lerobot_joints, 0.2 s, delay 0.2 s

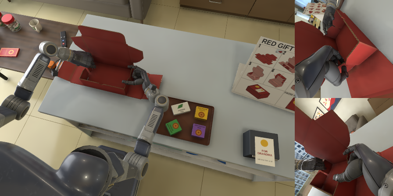R joints 42 21 -37 66 100 -60 -9, 552 -114 74, 1 99 -12, 100 -1 0, 50, tips 20 3 125, 19 92 126, 6 43 74, -10 40 66, -22 39 60. L joints 26 40 -41 73 58 -76 -82, 573 111 39, 35 0 -94, -2 100 -1, 0, tips 17 -36 105, 20 -51 105, 6 -45 62, -10 -43 56, -22 -42 51. Torso joints 588. Base. Camera 99 -379 952, 37 14 -92, 26 -96 -4
{"right_j1.pos": 41.5, "right_j2.pos": 20.7, "right_j3.pos": -36.5, "right_j4.pos": 65.7, "right_j5.pos": 99.7, "right_j6.pos": -60.0, "right_j7.pos": -8.9, "right_grip.pos": 52, "right_thumb_x.pos": 20.1, "right_thumb_y.pos": 2.8, "right_thumb_z.pos": 125.4, "right_index_x.pos": 19.3, "right_index_y.pos": 92.1, "right_index_z.pos": 126.3, "right_middle_x.pos": 6.4, "right_middle_y.pos": 43.2, "right_middle_z.pos": 74.1, "right_ring_x.pos": -9.8, "right_ring_y.pos": 40.1, "right_ring_z.pos": 65.9, "right_little_x.pos": -21.7, "right_little_y.pos": 38.6, "right_little_z.pos": 59.8, "left_j1.pos": 26.4, "left_j2.pos": 40.0, "left_j3.pos": -41.3, "left_j4.pos": 72.5, "left_j5.pos": 57.9, "left_j6.pos": -75.7, "left_j7.pos": -82.0, "left_grip.pos": 0, "left_thumb_x.pos": 17.2, "left_thumb_y.pos": -35.9, "left_thumb_z.pos": 104.8, "left_index_x.pos": 19.6, "left_index_y.pos": -50.7, "left_index_z.pos": 105.3, "left_middle_x.pos": 6.3, "left_middle_y.pos": -45.1, "left_middle_z.pos": 62.2, "left_ring_x.pos": -9.7, "left_ring_y.pos": -43.4, "left_ring_z.pos": 55.6, "left_little_x.pos": -21.9, "left_little_y.pos": -41.6, "left_little_z.pos": 50.8, "t1.pos": 588.3, "forward.pos": 0.0, "left.pos": 0.0, "turn_left.pos": 0.0}

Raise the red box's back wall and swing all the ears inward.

{"right_j1.pos": 41.0, "right_j2.pos": 21.0, "right_j3.pos": -36.2, "right_j4.pos": 65.2, "right_j5.pos": 99.9, "right_j6.pos": -59.9, "right_j7.pos": -9.1, "right_grip.pos": 45, "right_thumb_x.pos": 15.2, "right_thumb_y.pos": 6.8, "right_thumb_z.pos": 125.2, "right_index_x.pos": 15.1, "right_index_y.pos": 86.0, "right_index_z.pos": 126.4, "right_middle_x.pos": 6.4, "right_middle_y.pos": 43.2, "right_middle_z.pos": 71.1, "right_ring_x.pos": -9.8, "right_ring_y.pos": 40.0, "right_ring_z.pos": 62.8, "right_little_x.pos": -20.4, "right_little_y.pos": 38.9, "right_little_z.pos": 56.2, "left_j1.pos": 26.1, "left_j2.pos": 39.9, "left_j3.pos": -41.4, "left_j4.pos": 70.8, "left_j5.pos": 58.0, "left_j6.pos": -75.1, "left_j7.pos": -83.1, "left_grip.pos": 0, "left_thumb_x.pos": 19.4, "left_thumb_y.pos": -51.1, "left_thumb_z.pos": 97.5, "left_index_x.pos": 22.1, "left_index_y.pos": -37.0, "left_index_z.pos": 96.8, "left_middle_x.pos": 6.3, "left_middle_y.pos": -44.9, "left_middle_z.pos": 63.0, "left_ring_x.pos": -9.8, "left_ring_y.pos": -43.0, "left_ring_z.pos": 55.6, "left_little_x.pos": -21.4, "left_little_y.pos": -41.4, "left_little_z.pos": 51.0, "t1.pos": 586.8, "forward.pos": -0.1, "left.pos": 0.0, "turn_left.pos": 0.0}
